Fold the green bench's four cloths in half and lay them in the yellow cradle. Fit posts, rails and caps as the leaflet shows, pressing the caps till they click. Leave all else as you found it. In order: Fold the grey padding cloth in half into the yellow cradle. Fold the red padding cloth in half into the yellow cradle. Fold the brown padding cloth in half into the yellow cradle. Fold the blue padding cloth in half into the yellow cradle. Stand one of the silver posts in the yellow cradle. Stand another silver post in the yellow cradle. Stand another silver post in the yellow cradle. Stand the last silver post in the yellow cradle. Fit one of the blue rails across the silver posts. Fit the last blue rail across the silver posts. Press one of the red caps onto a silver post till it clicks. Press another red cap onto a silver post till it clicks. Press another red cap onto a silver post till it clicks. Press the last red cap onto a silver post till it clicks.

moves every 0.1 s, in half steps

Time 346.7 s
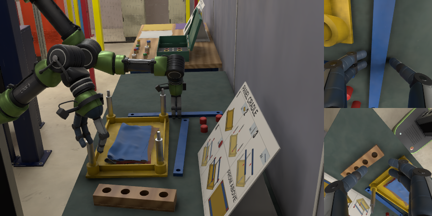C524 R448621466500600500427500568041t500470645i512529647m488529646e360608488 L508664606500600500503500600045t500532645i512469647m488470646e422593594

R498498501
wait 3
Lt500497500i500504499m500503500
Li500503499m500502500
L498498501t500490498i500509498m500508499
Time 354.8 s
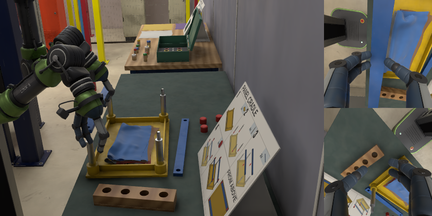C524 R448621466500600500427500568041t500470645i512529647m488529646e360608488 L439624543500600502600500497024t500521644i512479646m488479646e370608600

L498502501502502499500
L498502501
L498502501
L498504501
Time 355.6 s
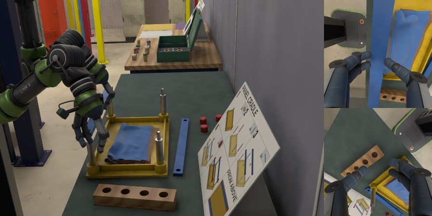C524 R448621466500600500427500568041t500470645i512529647m488529646e360608488 L439627543500600503600500496024t500521644i512479646m488479646e369608600

L498508501
L498508501
L498510501
L498510501
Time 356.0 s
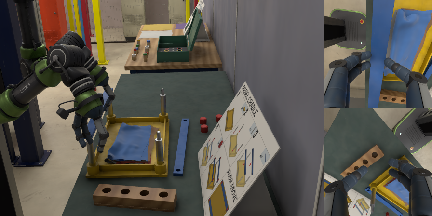C524 R448621466500600500427500568041t500470645i512529647m488529646e360608488 L439629543501600503600500496024t500521644i512479646m488479646e368608601

L498512501
L498512501
L498510501
L498510501
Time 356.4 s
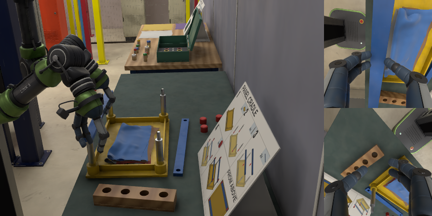C524 R448621466500600500427500568041t500470645i512529647m488529646e360608488 L439631543500600503600500496024t500521644i512479646m488479646e368608602

L496510502
L496510502
L498506501
hold
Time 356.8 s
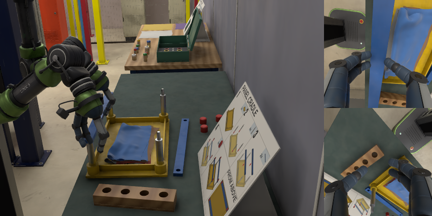C524 R448621466500600500427500568041t500470645i512529647m488529646e360608488 L439633543501600503600500496024t500521644i512479646m488479646e367608602

L498502501
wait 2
Lt500491497i500509497m500508498
L498500501t500499500i500501500m500501500
Lt500501500i500499500m500499500
Lt500502500i500497500m500497500
Lt500503500i500496500m500496500
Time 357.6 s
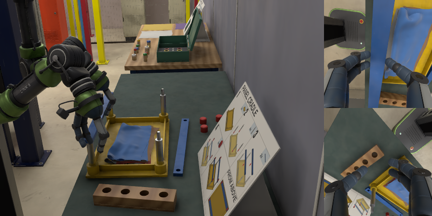C524 R448621466500600500427500568041t500470645i512529647m488529646e360608488 L439633543500600503600500496029t500523644i512477646m488477646e367608602

Lt500507500i500493500m500493500
Lt500507501
hold
Lt500503501m500498501
L498496501i500499501
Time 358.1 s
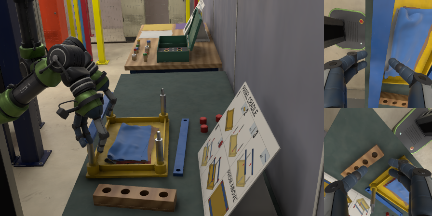C524 R448621466500600500427500568041t500470645i512529647m488529646e360608488 L439633543500600503600500496043t500530645i512471646m488471646e367608602

L498488501
L498476501
L498462501
L496456502
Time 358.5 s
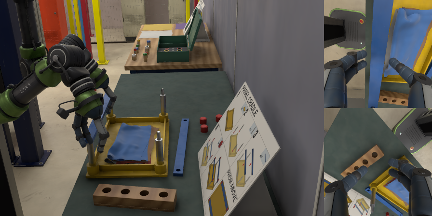C524 R448621466500600500427500568041t500470645i512529647m488529646e360608488 L439630543501600503600500496044t500531645i512470647m488470647e368608601

L498464501
hold
L498492501
hold
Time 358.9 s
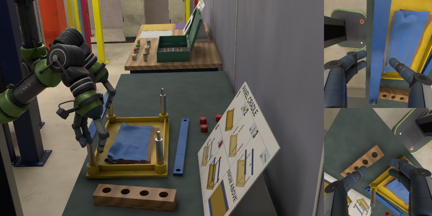C524 R448621466500600500427500568041t500470645i512529647m488529646e360608488 L439625543501600503600500496044t500531645i512470647m488470647e369608600

hold
hold
L506498500
L518496501498500501500
L533496501
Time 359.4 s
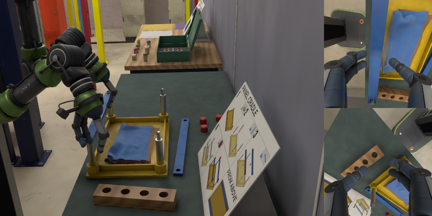C524 R448621466500600500427500568041t500470645i512529647m488529646e360608488 L441625543500600502600500496044t500531645i512470647m488470647e370608599

L544496501
L559496501497502499500
L568496502
L577496502496502500500
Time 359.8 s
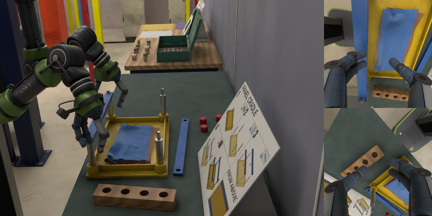C524 R448621466500600500427500568041t500470645i512529647m488529646e360608488 L451625543500600501600500496044t500531645i512470647m488470647e375608595

L581496503
L588498502497502499500
L592502502499504498500
L601510503
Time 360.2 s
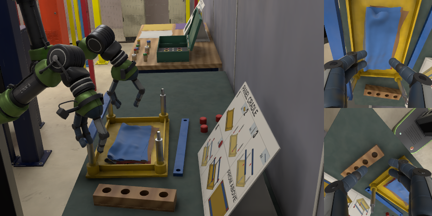C524 R448621466500600500427500568041t500470645i512529647m488529646e360608488 L466625543500600500600500494044t500531645i512470647m488470647e383607589

L612518503499504498500
L618528502499504498500
L621536503499504498500
L616542503499504498500
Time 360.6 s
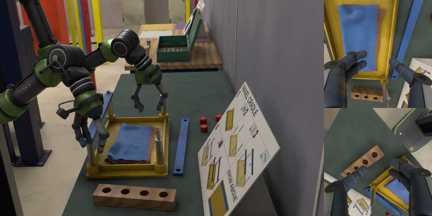C524 R448621466500600500427500568041t500470645i512529647m488529646e360608488 L483629543499600500600501492044t500531645i512470647m488470647e396604584

L607546502499504498500
L592550502
L578554504499502498500
L564562503501502497500m500499500
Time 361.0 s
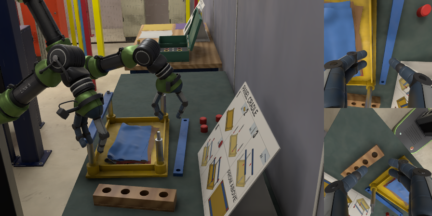C524 R448621466500600500427500568041t500470645i512529647m488529646e360608488 L502638543499600500599501490044t500531645i512470647m488470647e406600581

L555568503
L544574501499502498500
L533574501
L520568502
